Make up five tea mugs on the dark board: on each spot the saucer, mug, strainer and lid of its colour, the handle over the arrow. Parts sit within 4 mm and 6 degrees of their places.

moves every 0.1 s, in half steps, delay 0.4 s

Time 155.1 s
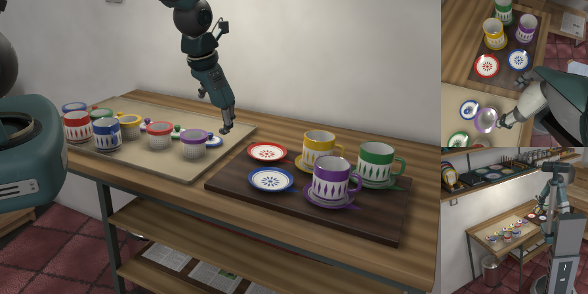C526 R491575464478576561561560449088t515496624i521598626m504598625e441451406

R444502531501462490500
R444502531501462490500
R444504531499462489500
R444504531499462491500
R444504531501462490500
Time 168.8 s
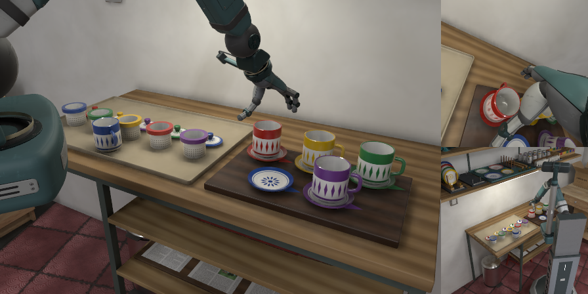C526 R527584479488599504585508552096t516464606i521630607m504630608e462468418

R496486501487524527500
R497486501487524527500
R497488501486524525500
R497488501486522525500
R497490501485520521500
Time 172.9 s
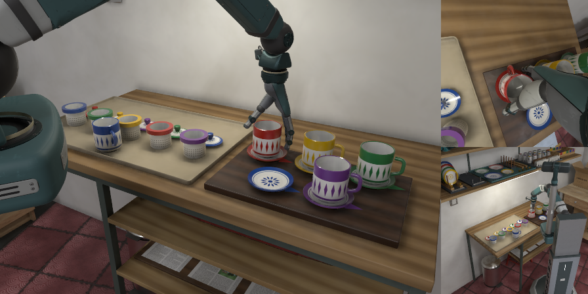C526 R522594479440580499580560502096t512519628i526640601m504641612e472488428

Rt503497499i498497503m500491507
Rt500497499i498497503m500491507
Rt498511500i498492507m500491506
Rt505521499i499492507m500493504
Rt505521498i499492506
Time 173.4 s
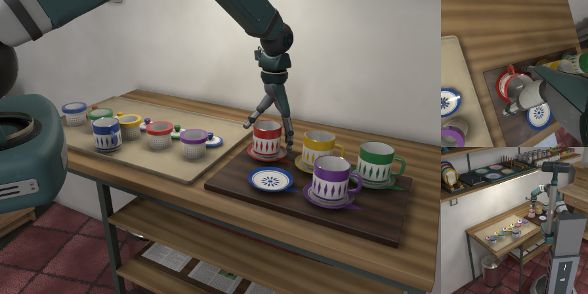C526 R522595479440580498580560502096t514517628i526639603m504641612e472488428

Rt502521496i500494504m500496501
Rt503521496i499491506m499496502
Rt502521495m499494503
Rt500521494i499493505m500491504
Rt496522494i500495504m501490505
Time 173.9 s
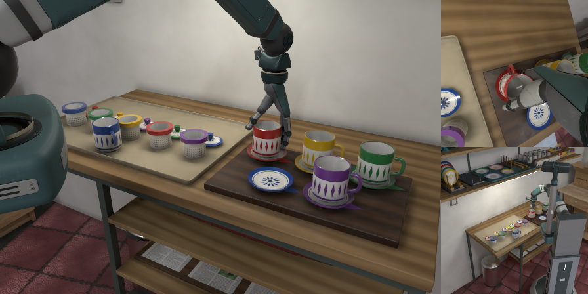C526 R522594479440580498580560502086t517529627i524628612m504632619e472488428

Rt496518495m502490505
Rt498518496m502490505
hold
R500502500500506500500
R499500502500512500500
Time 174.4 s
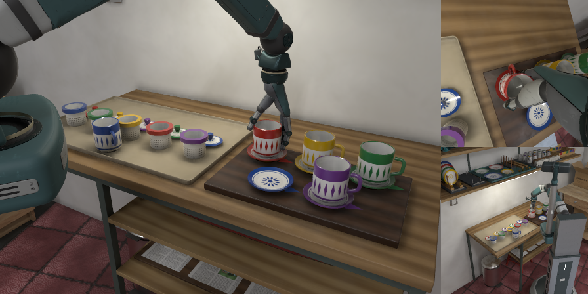C526 R522594479440580499580560502083t515531627i524628613m503631619e472488428

R501500503499520502500m501494502
R503500505499528502500m501493503
R503500505500536500500m501491504
R501500504500540500500m501490505
R501500504500540500500
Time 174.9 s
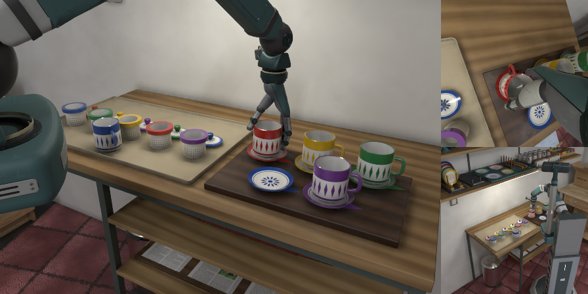C526 R522594479440580502580560498084t513531627i525627613m504631619e472488428

R503500505500540500500
R505500506500540500500
R503500503500540500500
R503500503500540500500
R503500503500540500500
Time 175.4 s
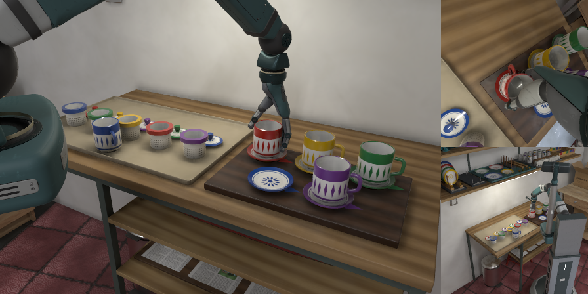C526 R522594482444580522575560472084t513531627i525628613m504631618e471487427

R505500506500540500500
R505500504500540500500
R505500504500540500500
R505500504500540500500
R506500502500540500500
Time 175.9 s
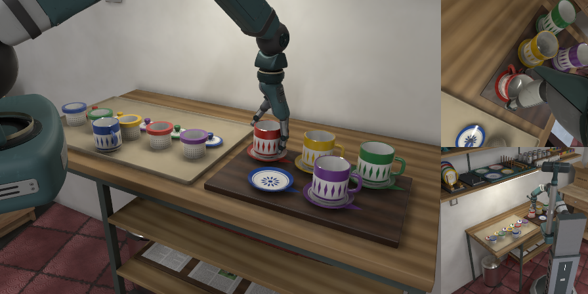C526 R524594483456580541559560447084t513531627i525628613m504631618e471486427

R506502502500540500500
R506502502500540500500
R506502502500540500500
R504502501500540500500
R504502499500540500500
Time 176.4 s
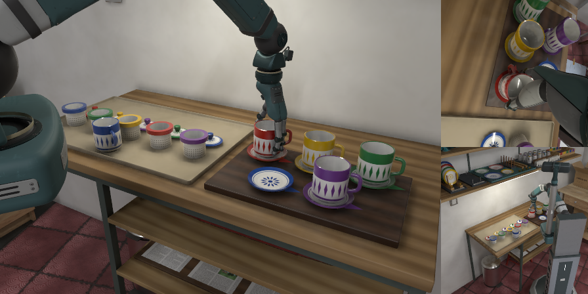C526 R526594485473580554536560429084t513531627i525628613m504631618e470486428

R504502499500534500500
R504502501500526500500
R502502501500516500500
R502502501501508498500
R500502500501504498500
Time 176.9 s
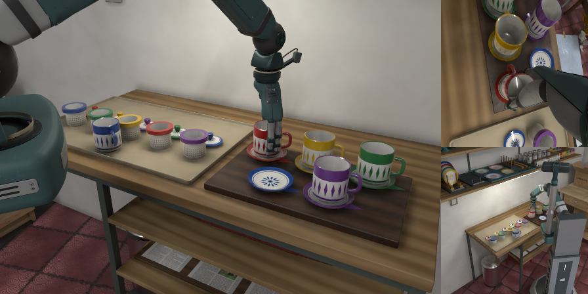C526 R529594485494580560508560421084t513531627i525628613m504631618e470486428

R500502500
hold
hold
hold
R501502498t500509498i499498501m500497501
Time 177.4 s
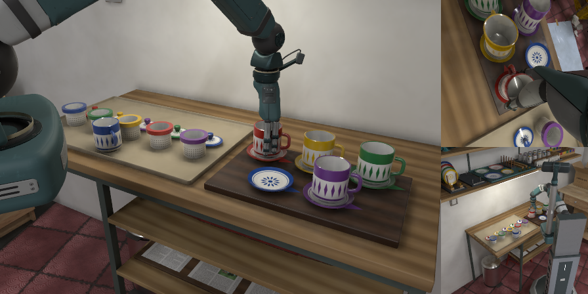C526 R529594485501580560499560420084t513531627i525628613m504631618e470486428

Rt500501500i500500501m500500501
R501502496500500500500t500498500i500502498m500502498
Rt500496500i500504497m500504497
R499500496t501487498i499506494m501503494
Rt502466495i497510488m501505488
R499496496t503448489i497506492m500503492
R502490494t501453487i498502496m500499495
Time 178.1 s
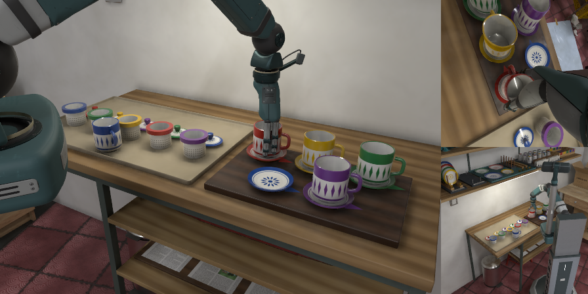C526 R529594485501580560498560420089t513527627i525628612m504633617e470486428

R501472496t501463482i499495502m500495500
R501454498t500482486
R498444499t499492491m500497500
R500444500i500498501m500498500
R500460500
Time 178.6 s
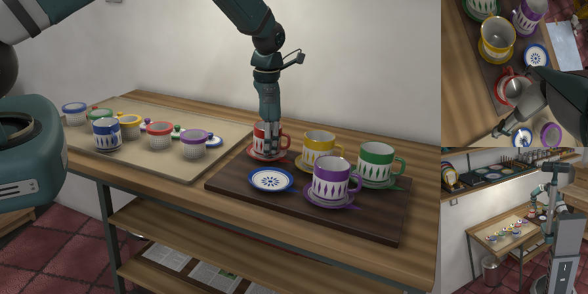C526 R529592484501580560499560420096t516472615i522635604m504634608e469484427

R500480500
R500492500
R500496500
R500498500
hold
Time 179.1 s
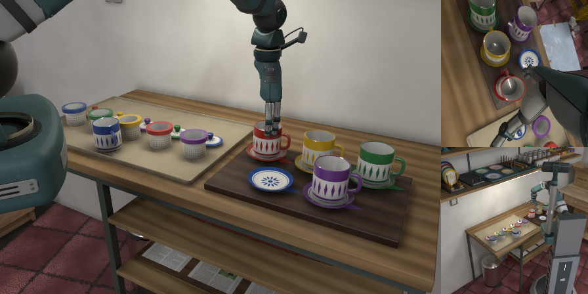C526 R529581483501580560499560420096t515464606i521630606m504630608e467478425

hold
R496490501501498498500t501507507i500488510m500488510
R491480501501494498500t500512509
R479478502503484497500t500511509i500488510m500488510
R467480504504474495500t500509506i500487508m500488508
R458484506504466495500t500506504i500488508m500488508
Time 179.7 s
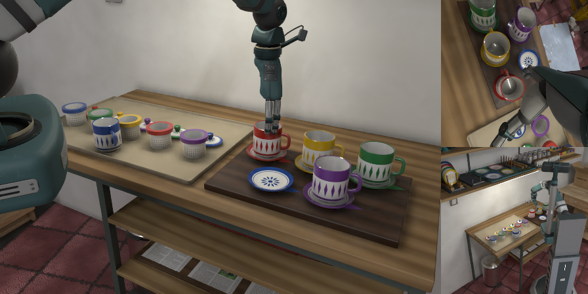C526 R529579484501580560499560420096t515465607i521629608m504629610e466477424

R456488505504462493500i500487507m500487506
R454492507504460493500t500504502i500487505m500487503
R454494507504462493500t500504503i500493503m500494501
R454494507502462492500t500507504i500495500m500495500
R454496507502462492500t500508504i500500499m500497500
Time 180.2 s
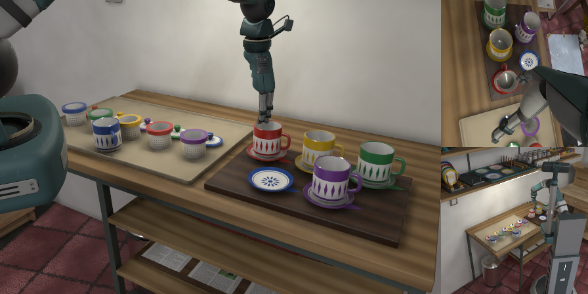C526 R520575485490578562521562425096t515479618i521609623m504609624e460470422

R453496509502462492500t500513504i500501499
R453498509503462490500t500506502
R453498509503462490500t500503501i500504498
R454500507503462490500t500503500i500504498
R456500507501462490500t500504501i500507498m500499500
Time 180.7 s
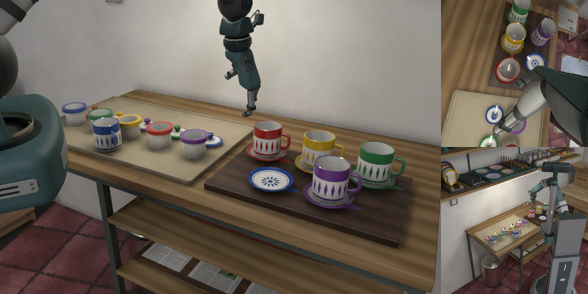C526 R507573486474578558550562439094t515488623i521595627m504599625e453464420

R455500509501462490500t500512502i500502499m500496500
R455502509501462490500t500501500i500504498m500499500
R453502509501462490500m500501500
R453502509501462490500m500502500
R453502509501462490500
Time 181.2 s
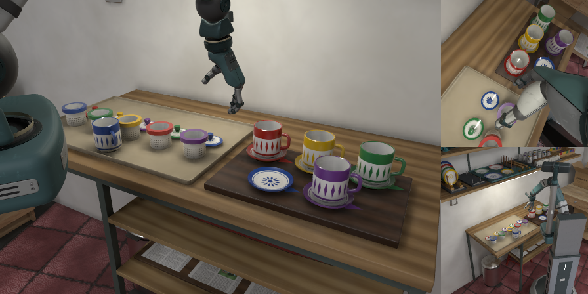C526 R495573488462579548573557463086t515496625i521597627m504598625e447460419

R453502509501462490500
R453502510502462488500i500506498
R453504510502464488500t500509501i500503499m500497500
R453504509502464488500t500499500i500505498m499500500
R455504509502464488500i501504498m500501500
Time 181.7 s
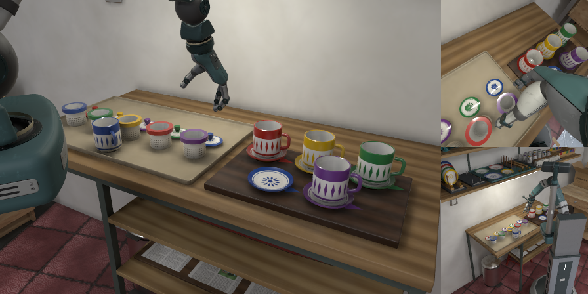C526 R483574489455583534586550492086t515496625i521595627m504598625e442457418

R453504509502462488500t500495499
R453506509500462487500m500501500
R453506509500462487500i500504498
R453506509502464488500i500504498
R453504509502464488500t500505501i500506499m500498500
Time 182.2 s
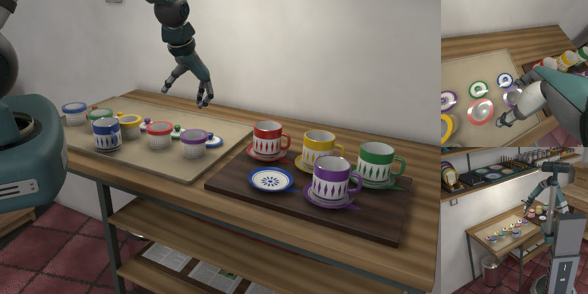C526 R471575491456587520589540523087t515495625i521595627m504598625e437455418

R453506509502464488500t501512502i500501500m500496500
R453506509502464486500t501518502i500496501m500494500
R451508508502462486500t500496499i500501499m500501500
R451506508502464486500i500502498
R451508508502464486500i500504498m500504500
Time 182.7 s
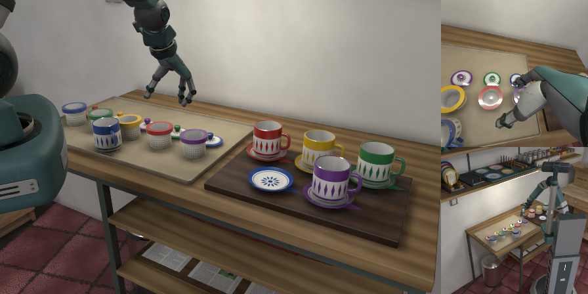C526 R458577492463593505579528555081t515502626i521598627m504596625e433454419

R453508509502464486500i500503498
R454508507500464485500i500503498
R452510506502464486500i500504498
R452510506502464486500i500504498
R452510506503464484500i500504498
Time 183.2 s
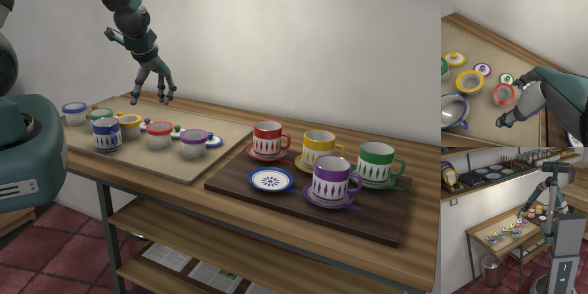C526 R448579494474597498561518577086t515496624i521595627m504598625e429454420

R452510506503464484500i500504498
R450510505505464485500i501504498
R452510506505466485500i501505498
R453510504505466485500i501505498
R453512504505464485500i500505498
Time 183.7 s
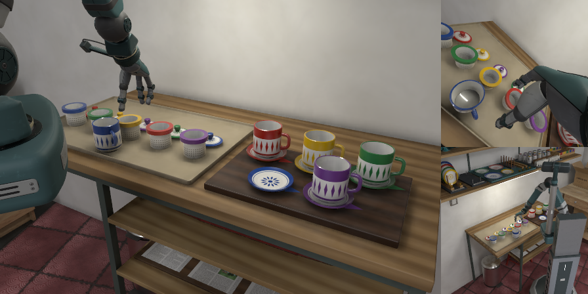C526 R437582495490599493534510593086t515495624i521594628m504598625e424454422

R453514504505464485500i500504498
R453514504505466485500i500504498
R455514503505466485500i500504498
R460514502504470487500i500504498
R468512501504478489500i500504498
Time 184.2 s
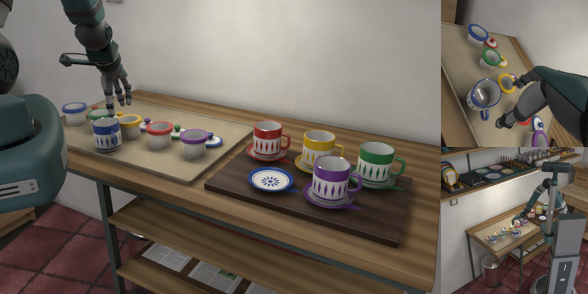C526 R425585496506600497503503600086t515495624i521594627m504598625e419456425

R481508500502486494500i500504498
R489504501501494496500i500504498
R494502500503498499500i500504498
Ri500505498
R498500499500500500500
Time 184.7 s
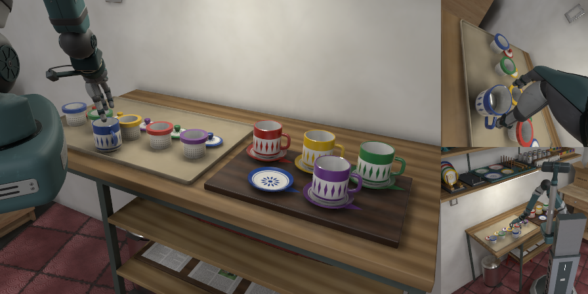C526 R417588497518598503480501598086t515495624i521594628m504598625e416457428

Ri501505498
Ri501504498
Ri501504498
R500502500i500504498
R500512500i500504498
R500524500i500504498
R500538500i500504498
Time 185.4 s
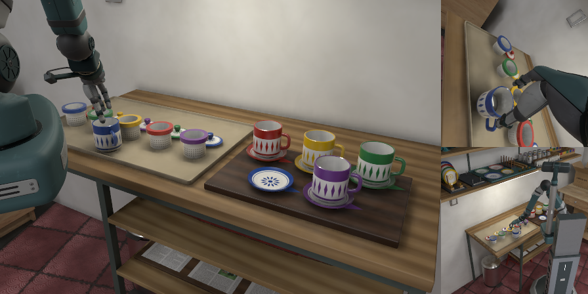C526 R416589497518598504479500598086t515495624i521594627m504598625e415458428

R500546500i500504498
R500538500i500504498
R501522498i500504498
R501510498i500505498
Ri500503498
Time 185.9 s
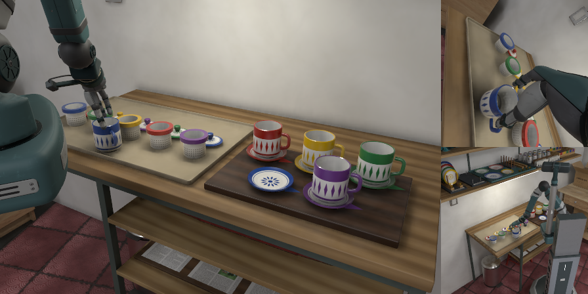C526 R416596497518598504479500598086t515495624i521594628m504598625e415462434

Ri501505497
Ri501506496
Rt500506500i501506497m500495500
Ri500498499
Ri500491501m500495500
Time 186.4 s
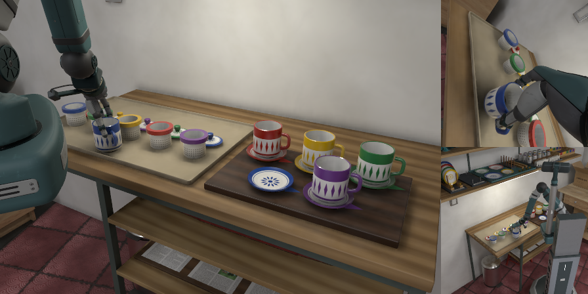C526 R417599497518598504479500598087t515495624i521595627m504598625e416464437

Rt500505500i500491501m500495500
Rt500505500i500493500m500495500
Rt500506500i500494500m500495500
Rt500500501i500494500m500495500
Rt500499500i500499500m500495500
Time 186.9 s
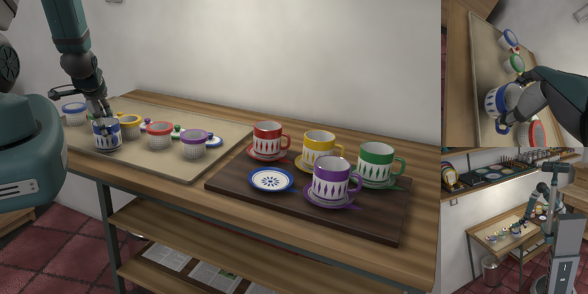C526 R417599497518598504479500598076t515501624i521592625m504592625e416464437

Rt500505500i500497500m500499500
Rt501516500i499493501m500499500
Rt501524499i499487500m500496500
Rt501524498i499486499m500494499
Ri500485499m500493499
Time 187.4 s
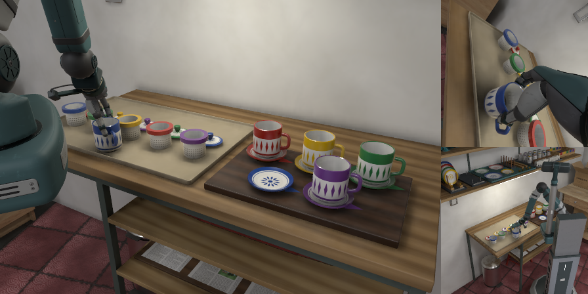C526 R417599497518598504479500598070t515502624i521588625m504587625e416464437

Rt501522498
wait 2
R500486500
R505470497
R523452488500506500500
R545440476500512500500
R571442466500518500500
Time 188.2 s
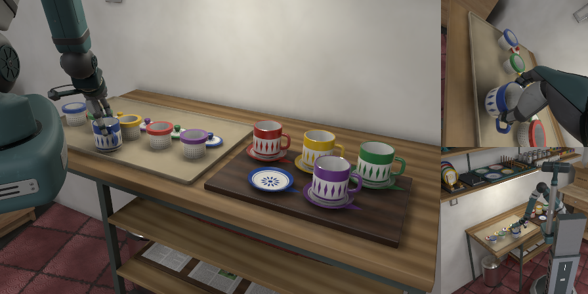C526 R417599497518598504479500598067t515506624i522587625m504588625e416464436

R589450456500524500500
R599462451500526500500
R603468450498528499500
R608474450498530499500
R610480448501530498500
